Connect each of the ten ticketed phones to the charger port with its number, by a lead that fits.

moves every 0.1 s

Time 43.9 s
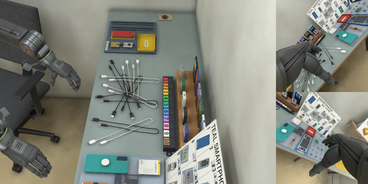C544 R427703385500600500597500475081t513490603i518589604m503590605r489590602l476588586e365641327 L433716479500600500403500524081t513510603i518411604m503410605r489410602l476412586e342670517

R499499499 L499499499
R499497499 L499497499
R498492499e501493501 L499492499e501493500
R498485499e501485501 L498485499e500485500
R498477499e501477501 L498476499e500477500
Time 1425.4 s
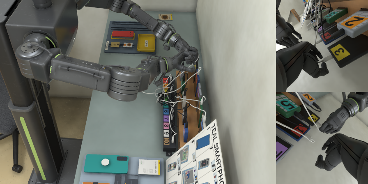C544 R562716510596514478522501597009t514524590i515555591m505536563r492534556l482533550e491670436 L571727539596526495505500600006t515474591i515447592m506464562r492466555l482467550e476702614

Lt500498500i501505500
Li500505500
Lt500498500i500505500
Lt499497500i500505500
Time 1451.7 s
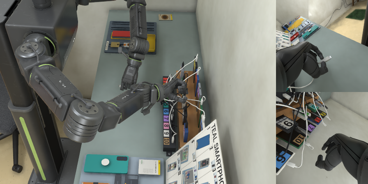C544 R552716467594526480521501598009t514524590i515555591m505536563r492534556l482533550e466670399 L488754517483598505520498598002t515472590i517453592m506462553r492464547l481465543e494679603

R530501497497501486500 L520468474495491478500t501494498i500506497
R515500499 L520471478495494477500
L520473483496496477500t501494497
R500499501500500499500 L520475486497497476500
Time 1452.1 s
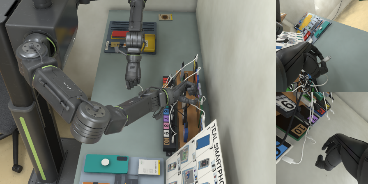C544 R560716466597514478522501598009t514524590i515555591m505536563r492534556l482533550e469675402 L496745509508600500511499599002t515472591i516453592m506462553r492464547l481465543e496673601

L521477488497497475500
L522478488497497475500
R499500500 L522478488497498475500t501493497i501507496
L522478488498498475500t500492496i501508495
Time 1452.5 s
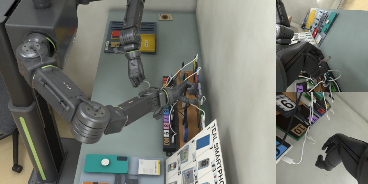C544 R560716466597514478522501598009t514524590i515555591m505536563r492534556l482533550e469675402 L504737505535594498508499600002t515472591i516453592m506462553r492464547l481465543e496674600

L524478488498498475500t501490495i502509494
L527479489498498475500t501489494i502510493
L531480490497498475500t501488494i501511493
L536481491498499475500t502487493i499512492e503504493
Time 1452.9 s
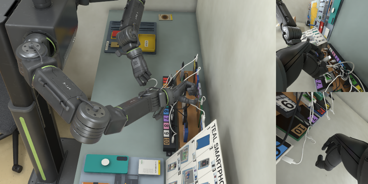C544 R560716466597514478522500598009t514524590i515555591m505536563r492534556l482533550e469675402 L514730501559580497506500600001t515472591i517453592m506462553r492464547l481465543e497677598

L543482493498499475500i501512492e503501494
L550483494498499475500
L555484494498500475500
L554486495499500476500
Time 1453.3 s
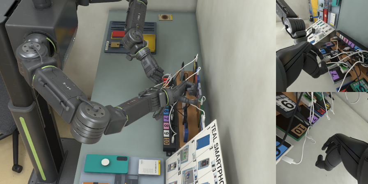C544 R560716466597514478522500598009t514524590i515555591m505536563r492534556l482533550e469675402 L530724499579561496505500600001t515471591i517453592m506462553r492464547l481465543e498677596

L539490497499500483500
L521494499
L506498500500500496500
hold
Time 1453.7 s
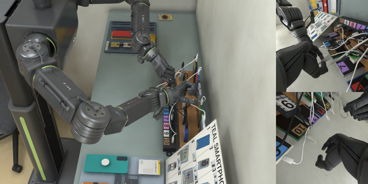C544 R560716466597514478522501598009t514524590i515555591m505536563r492534556l482533550e469675402 L541721498587549496505500600001t515471591i517453592m506462553r492464547l481465543e498679595

hold
hold
hold
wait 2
L520497499499500494500
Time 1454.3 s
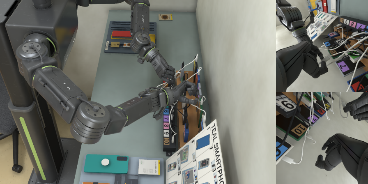C544 R560716466597514478522501598009t514524590i515555591m505536563r492534556l482533550e469675402 L541721498588548496505500600001t515471590i517453592m506462553r492464547l481465543e498679595

L541496497499500489500e503504491
L557499496499500489500
L559504496500500492500
L551508497
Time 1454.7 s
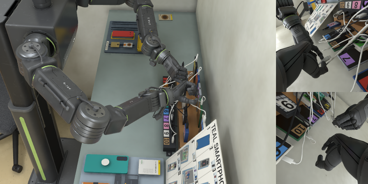C544 R560716466597514478522501598009t514524590i515555591m505536563r492534556l482533550e469675402 L553720497592540496504500600001t515471590i517453592m506462553r492464547l481465543e499681591

L539510499
L526511500
L515511500
L507509500t500491496i500510495
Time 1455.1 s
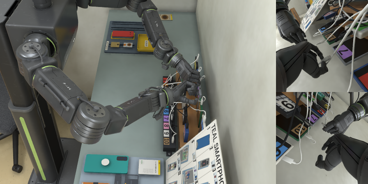C544 R560716466597514478522500598009t514524590i515555591m505536563r492534556l482533550e469675402 L567723496593538496504500600001t515471590i517453592m506462553r492464547l481465543e500683587

Lt500494497i500507497
hold
Lt500493497
hold
